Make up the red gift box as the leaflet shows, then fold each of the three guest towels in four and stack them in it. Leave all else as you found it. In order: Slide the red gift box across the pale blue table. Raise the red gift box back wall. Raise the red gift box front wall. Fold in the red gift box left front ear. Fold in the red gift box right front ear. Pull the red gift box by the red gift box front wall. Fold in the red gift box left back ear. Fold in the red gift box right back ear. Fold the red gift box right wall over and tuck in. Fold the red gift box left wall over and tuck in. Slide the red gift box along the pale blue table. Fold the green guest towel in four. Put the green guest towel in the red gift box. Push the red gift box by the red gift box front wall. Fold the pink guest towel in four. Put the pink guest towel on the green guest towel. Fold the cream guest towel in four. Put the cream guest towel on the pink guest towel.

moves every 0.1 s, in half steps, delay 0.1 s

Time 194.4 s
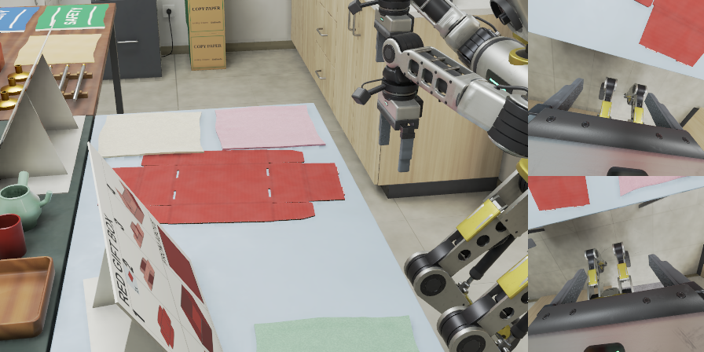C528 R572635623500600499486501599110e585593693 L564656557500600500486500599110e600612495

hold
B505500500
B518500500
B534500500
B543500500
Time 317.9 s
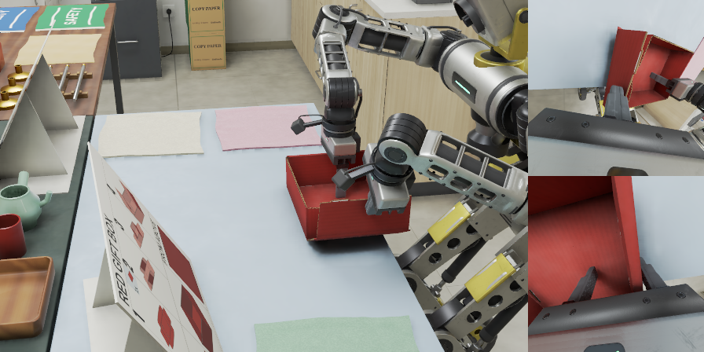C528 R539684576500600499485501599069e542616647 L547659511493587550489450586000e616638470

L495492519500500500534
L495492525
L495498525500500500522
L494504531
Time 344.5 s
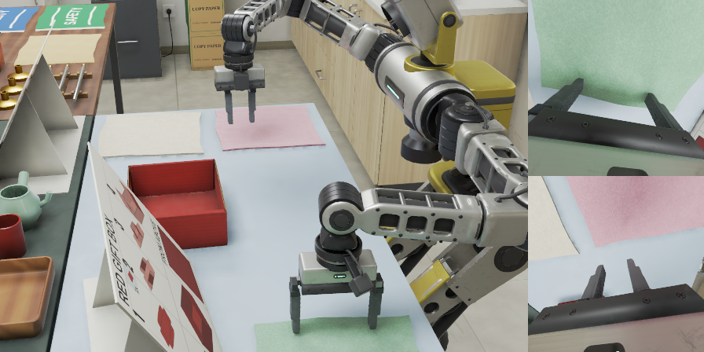C528 R487665621502599489599500515039e521609690 L526683461500600500400500494110e598634463

L500504500
L500504500
L500504500
hold
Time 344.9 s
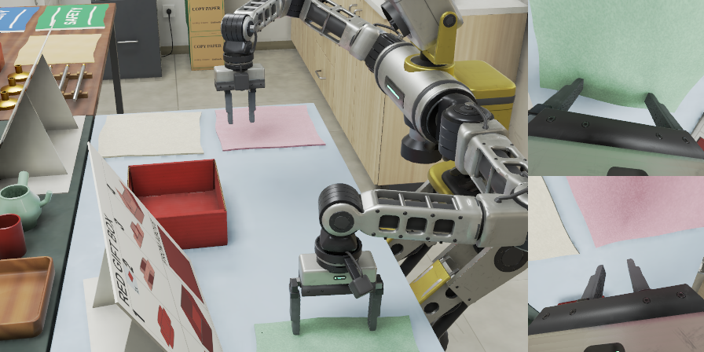C528 R487665621502599489599500515039e521609690 L526684461500600500400500494110e598634463

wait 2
L500502500
L500504500
L500506500
L500504503
L499504514
L497506528
L494504546
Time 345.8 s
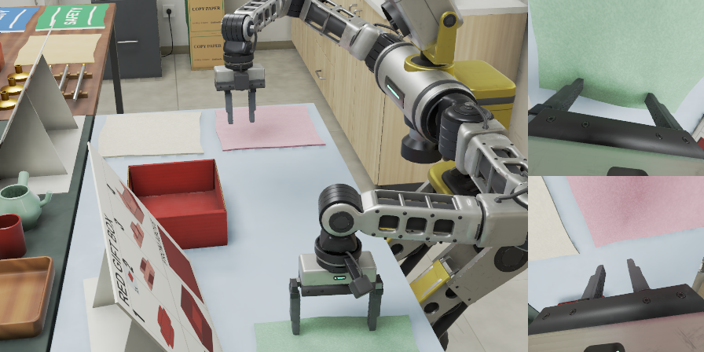C528 R487665621502599489599500515039e521609690 L525684464500600500400500494110e597634463

L493504560
L494506565500498500500
L494504565
L492504566503498500500
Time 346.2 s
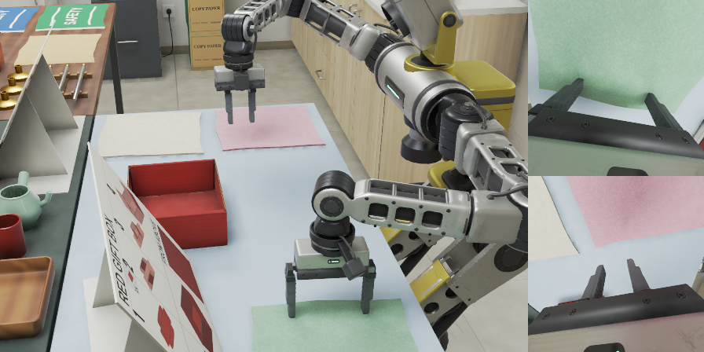C528 R488665621502599489599500515039e521609690 L524684475500600499400500493110e595634462

L494506568
L494506568500498500500
L492504566500498500500
L492504566
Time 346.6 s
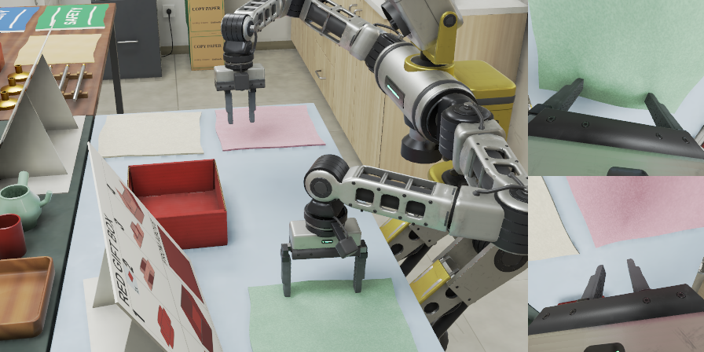C528 R488665621502599489599500515039e521609690 L523684489500600499400500492110e589634463

L494506568503498500500
L494504568
R500500500500502500500 L492504566
L492504566500498500500
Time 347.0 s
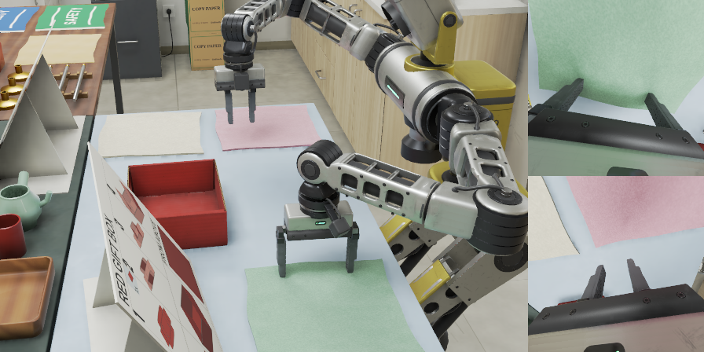C528 R488665621502599490599500515039e521609690 L521684503500600500400500491110e580635463

L495504566
L495504566500498500500
L494504568
L492504566503498500500
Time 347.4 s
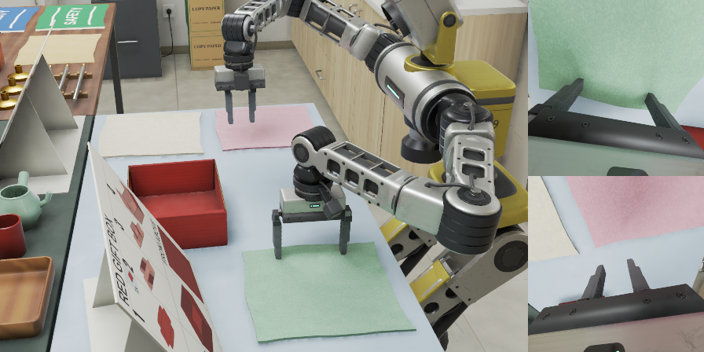C528 R488665621502599490599500514039e521609690 L520684519500600499401500489110e569636466

L492504566503498500500
L494504568
L494504568500498500500
L494504565
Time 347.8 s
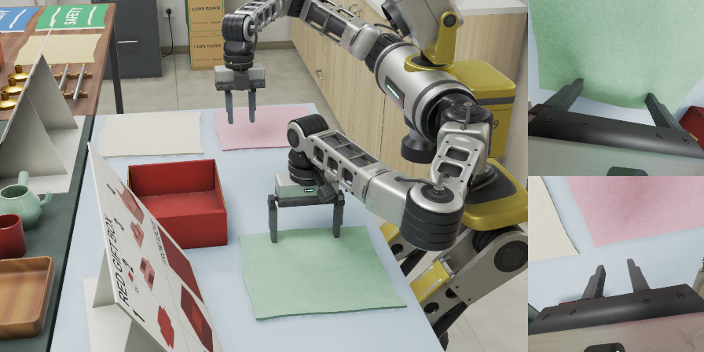C528 R488665621502599490599500514039e521609690 L519684531500600500401500488110e556637472

L494504565
L492504566501498502500
L494504565
L495504554
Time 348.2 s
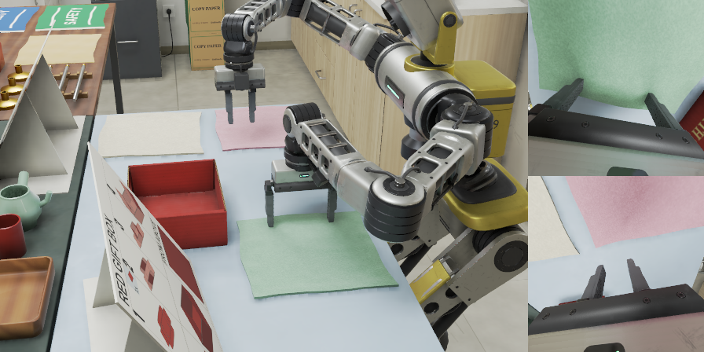C528 R488665621502599490599500514039e521609690 L517684546500600500401500487110e544638480

L495504538500498500500
L497504521
hold
hold
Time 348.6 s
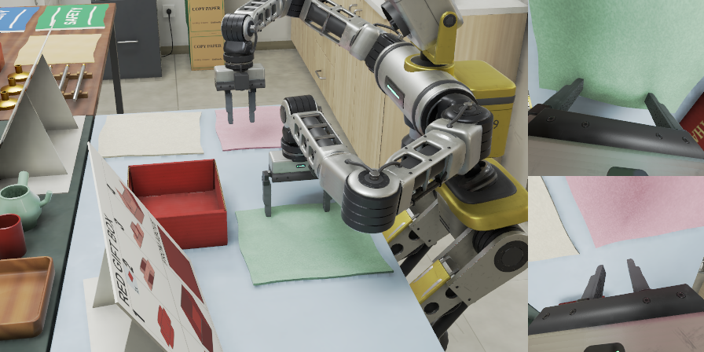C528 R488665621502599490599500514039e521609690 L517684551500600500401500486110e540638484

hold
R508502488 L500492500
R520504473501500502503 L502478499503500500497
R534506459503498500500 L504468492
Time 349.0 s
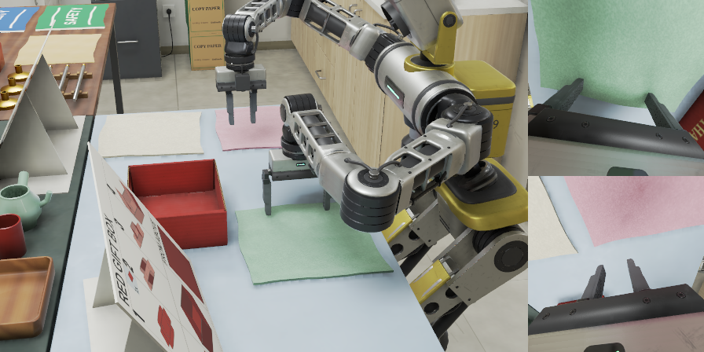C528 R490665617501600490599500514042e520608689 L517681551500600501401500486107e540637484

R542506450503500500500 L510464484500498500493
R545508445503500500500 L518474472
R547508443503500500500e483478454 L525488458500500500494
R547510443503500500500 L530498452
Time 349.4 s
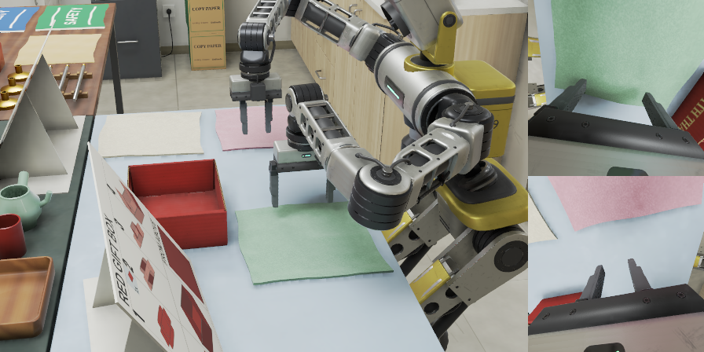C528 R500667605501600493599500514042e516605680 L521676544500600501401500485094e546635479

R547508443503500500500 L530500452500500500494
R545508445 L531500453
R545508445503500500500 L531500453500500500494
R545508445 L530500452
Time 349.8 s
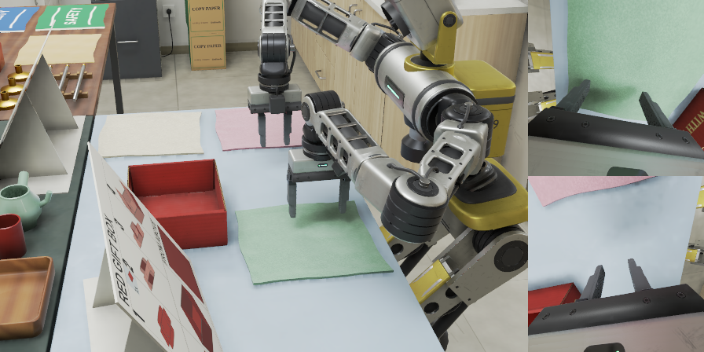C528 R509669594501600495599500514042e512602668 L527676535499600501401500485082e559635471

R547508443501500502500 L530500452499500498494
R545508445503500500500e496482433 L530498452
R545508445 L530498452500500500494
R545508445503500500500 L531500453
